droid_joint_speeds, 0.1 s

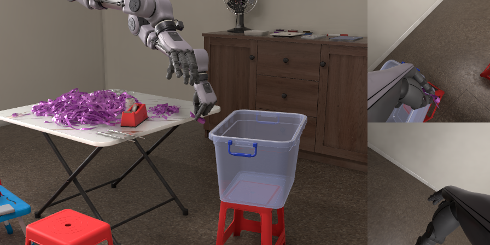R joints 49 -15 34 160 48 -168, 698 8 862, 1 -5 -100, 100 7 1, 96, tips 15 -12 123, 26 105 124, 5 106 125, -16 106 122, -40 102 103. L joints 1 4 72 5 -57 3, 383 300 638, -37 -4 -93, -93 -6 37, 0, tips 10 -41 124, 21 -50 125, 5 -45 63, -12 -43 56, -28 -40 51. Torso joints 502. Base. Camera 1916 -842 1114, -79 56 -25, 58 82 -1

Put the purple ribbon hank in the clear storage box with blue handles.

[-0.08, 0.01, 0.14, 0.02, 0.06, -0.05, 0.00, 0.000, 0.000, 0.000, 0.000, 0.000, 0.000, 0.000, 0.000, 0.000, 0.000, 0.000, 0.000, 0.000, 0.000, 0.000, -0.03, -0.02, 0.02, -0.02, 0.00, 0.01, 1.00, 0.000, 0.000, 0.000, 0.000, 0.000, 0.000, 0.000, 0.000, 0.000, 0.000, 0.000, 0.000, 0.000, 0.000, 0.000, 0.000, 0.182, 0.236, 0.04]
